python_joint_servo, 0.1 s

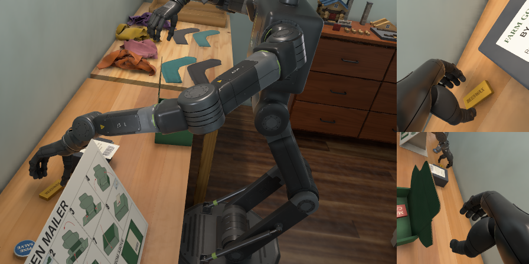R joints 65 66 -54 126 87 -59 3, 392 -160 1108, 10 14 -99, 56 81 17, 53, tips 15 13 124, 21 81 125, 4 81 125, -12 82 122, -28 84 110. L joints 67 49 -90 60 70 -29 -4, 611 415 850, 9 26 -96, -93 36 1, 55, tips 15 -12 124, 21 -82 125, 4 -82 125, -13 -83 122, -27 -84 109. Torso joints 373. Base. Camera 250 1227 1580, -3 -85 -53, -99 -5 13
right.servo_j([1.134, 1.144, -0.951, 2.205, 1.518, -1.032, 0.044])
right.gripper.move(0.053)
right.move_thumb(0.015, 0.013, 0.124)
right.move_index(0.021, 0.081, 0.125)
right.move_middle(0.004, 0.081, 0.125)
right.move_ring(-0.012, 0.082, 0.122)
right.move_little(-0.028, 0.084, 0.110)
left.servo_j([1.167, 0.850, -1.572, 1.049, 1.225, -0.505, -0.062])
left.gripper.move(0.055)
left.move_thumb(0.015, -0.012, 0.124)
left.move_index(0.021, -0.082, 0.125)
left.move_middle(0.004, -0.082, 0.125)
left.move_ring(-0.013, -0.083, 0.122)
left.move_little(-0.027, -0.084, 0.109)
torso.move(0.373)
base.move(0.000, 0.000, 0.000)

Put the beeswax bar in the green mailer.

right.servo_j([1.129, 1.146, -0.952, 2.206, 1.515, -1.027, 0.044])
right.move_middle(0.004, 0.082, 0.125)
left.servo_j([1.134, 0.807, -1.601, 0.967, 1.268, -0.436, -0.101])
left.gripper.move(0.056)
left.move_index(0.021, -0.083, 0.126)
left.move_little(-0.027, -0.085, 0.108)
torso.move(0.375)
